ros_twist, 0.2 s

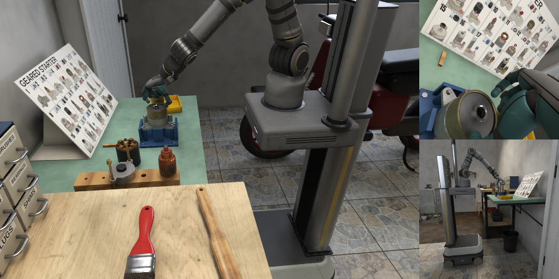R 495 2 953, 1 -3 -100, 87 -50 2, 37, tips 12 3 94, 13 71 95, 5 36 58. Base. Camera 406 919 1379, -8 -84 -53, -100 10 0

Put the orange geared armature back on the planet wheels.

twist: {linear: {x: -0.008, y: 0.055, z: 0.132}, angular: {x: 0.00, y: 0.00, z: 0.06}}
gripper: {position: 0.056}
thumb: {thumb_x: 0.004, thumb_y: -0.011, thumb_z: 0.029}
index: {index_x: 0.000, index_y: 0.034, index_z: 0.024}
middle: {middle_x: 0.000, middle_y: 0.002, middle_z: 0.007}
cmd_vel: {linear: {x: 0.000, y: 0.000}, angular: {z: 0.00}}
